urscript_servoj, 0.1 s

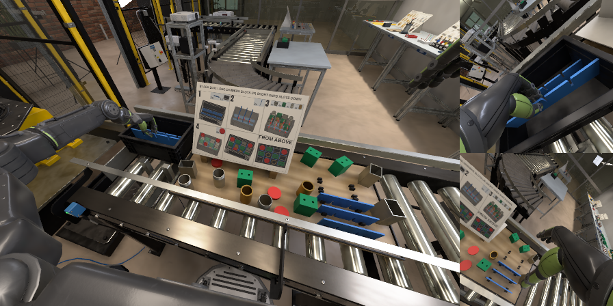R joints 138 64 -90 108 -82 98 -136, 404 -292 436, 0 0 -100, 100 0 0, 96, tips 15 -12 123, 21 106 124, 4 106 125, -13 107 122, -28 104 102. L joints 81 64 -90 64 101 -41 -16, 597 479 85, 5 -2 -100, -98 18 -6, 0, tips 15 -38 124, 23 -54 125, 6 -53 125, -10 -43 56, -22 -42 51. Torso joints 463. Base. Head 10 47. Camera 102 15 558, 67 12 -73, 17 -98 0
servoj([2.4099, 1.1175, -1.5744, 1.8783, -1.4383, 1.7065, -2.3707]) # right
rq_move(0) # right
set_thumb([0.015, -0.012, 0.123]) # right
set_index([0.021, 0.106, 0.124]) # right
set_middle([0.004, 0.106, 0.125]) # right
set_ring([-0.013, 0.107, 0.122]) # right
set_little([-0.028, 0.104, 0.102]) # right
servoj([1.4101, 1.1168, -1.5741, 1.1162, 1.7589, -0.7193, -0.2721]) # left
rq_move(254) # left
set_thumb([0.015, -0.038, 0.124]) # left
set_index([0.023, -0.054, 0.125]) # left
set_middle([0.006, -0.053, 0.125]) # left
set_ring([-0.010, -0.043, 0.056]) # left
set_little([-0.022, -0.042, 0.051]) # left
set_torso([0.463])
set_base([0.000, 0.000, 0.0000])
set_head([0.1753, 0.8186])

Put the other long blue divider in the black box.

servoj([2.4107, 1.1183, -1.5740, 1.8790, -1.4377, 1.7072, -2.3706]) # right
servoj([1.3634, 1.0899, -1.6052, 1.0692, 1.8279, -0.6538, -0.3433]) # left
rq_move(255) # left
set_thumb([0.014, -0.050, 0.120]) # left
set_index([0.022, -0.048, 0.123]) # left
set_middle([0.006, -0.045, 0.121]) # left
set_ring([-0.011, -0.043, 0.056]) # left
set_base([0.000, 0.000, 0.0006])
